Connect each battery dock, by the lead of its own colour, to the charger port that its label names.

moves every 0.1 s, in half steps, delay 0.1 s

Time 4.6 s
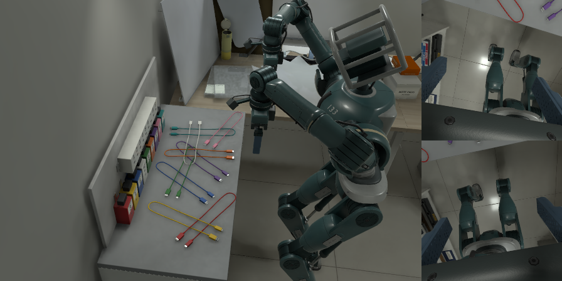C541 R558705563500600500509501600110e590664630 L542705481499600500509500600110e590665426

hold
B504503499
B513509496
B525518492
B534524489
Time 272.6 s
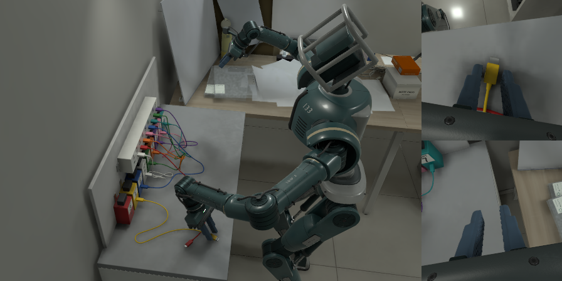C541 R518736649443582508513500599022e612726667 L509797457541588477451500413025e543724426

hold
L500500500500500500475
hold
hold
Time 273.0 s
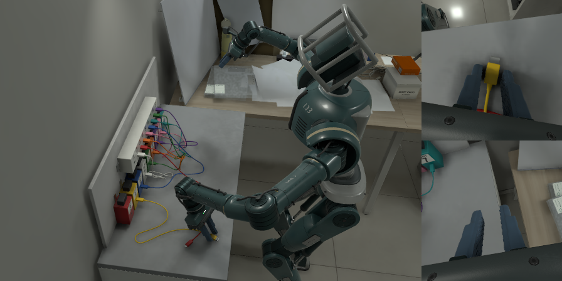C541 R518736649443582508513500599022e612726667 L509797457541588477451500413016e543724426

hold
hold
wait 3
L500484500
L500466500500498500500
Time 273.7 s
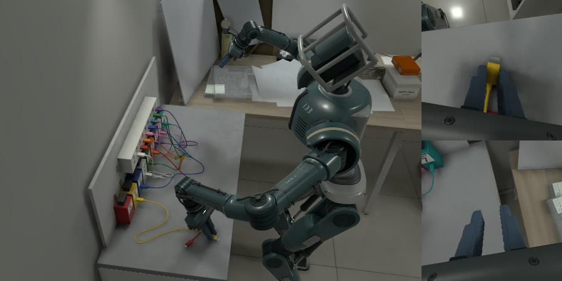C541 R518736649443582508513500599022e612726667 L509797457541588477451500413015e543724426

L496446503500488500500
L493436505500478500500
L491442507500470500500e501476496
L489454508500464498500e498480500
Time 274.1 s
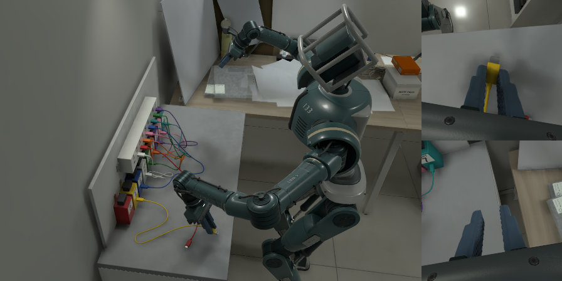C541 R518736649443582508513500599022e612726667 L508785458543589482461500408015e544720425

L487466508500462498500
L485472512500462500500
L485476512500462500500
L484478514500460498500
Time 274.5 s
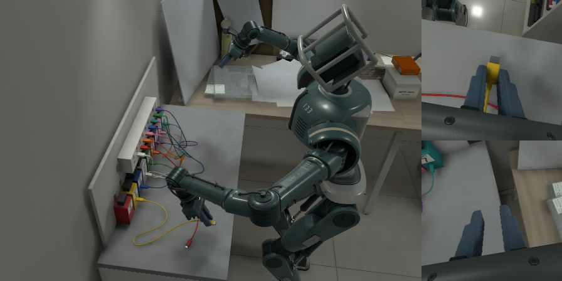C541 R518736649443582508513500599022e612726667 L506778460547588495488500401015e543718425

L482480514500460498500
L482482514498462500500
L482482514498462500500
L482480516500462500500
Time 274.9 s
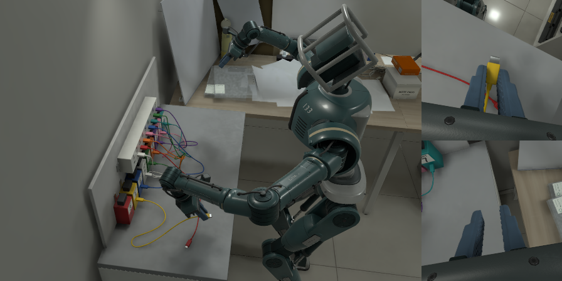C541 R518736649443582508513500599022e612726667 L502774463547588508517500401015e543718425

L480480517500462500500e500490500
L480482515500462500500e498488500
L480482515500462500500
L482482514502462500500
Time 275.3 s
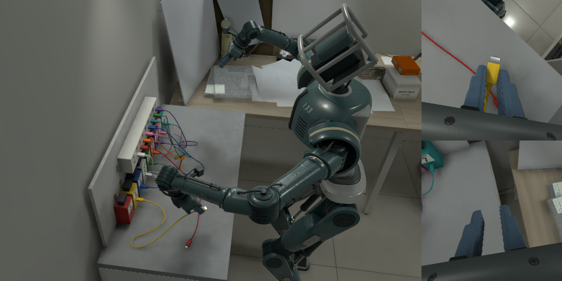C541 R518736649443582508513500599022e612726667 L498770466544588519541500409015e543716426

L482480514502462500500
L482482514500460500500
L480482515500460500500
L482480516500462500500
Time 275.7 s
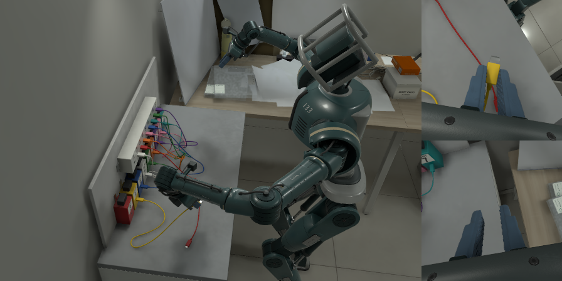C541 R518736649443582508513500599022e612726667 L494766469536588532565500424015e544716424

L482480516500462500500
L482482516500462500500
L480482515500462500500e509486493
L480482515500462500500
